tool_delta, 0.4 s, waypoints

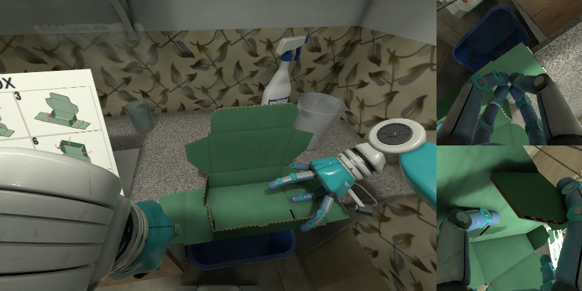R 169 355 190, -70 71 -9, -71 -70 -4, 83, tips 0 -24 121, 71 0 122, 0 73 123, -76 0 121. L -99 299 85, -1 97 26, -97 6 -23, 5, tips 0 9 123, 9 0 124, 0 -9 124, -9 0 123. Base. Head 0 45. Camera 383, 0 71 71, 100 0 0

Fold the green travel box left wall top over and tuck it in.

R501494507499501502503t500496497i494500502m500500500r501500500 L499500501500500500503t500504501i506500502m500495501r494500502 B500500500 E499500
